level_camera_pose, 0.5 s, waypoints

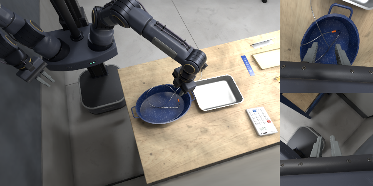R -446 647 349, 30 94 -17, -49 0 -87, 18. L 176 687 324, -4 100 -2, 42 0 -91, 42. Camera 819, -2 91 41, 100 2 0
R389662337530594483451500413018 L544672331496600498542500409042

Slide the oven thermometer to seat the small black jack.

L562672356492599493569500428061
